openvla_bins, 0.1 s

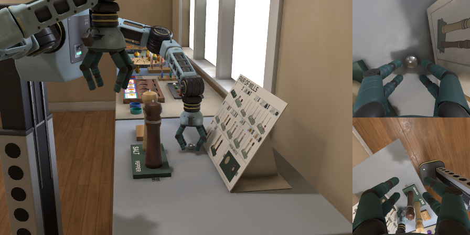R -162 -80 892, -1 95 31, -95 -11 30, 48, tips 18 -32 131, 19 32 131, -19 32 131, -19 -32 131. L 54 101 1372, -1 95 31, 99 5 -14, 36, tips 19 26 131, 19 -26 131, -19 -25 131, -19 26 131. Base. Camera 542, 1 -95 -31

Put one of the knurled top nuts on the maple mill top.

128 128 128 128 128 128 110 128 128 128 128 128 128 128 128 128 128 128 128 128 128 128 128 128 128 82 128 128 128 128 128 128 128 128 128 128 128 128 128 128 128
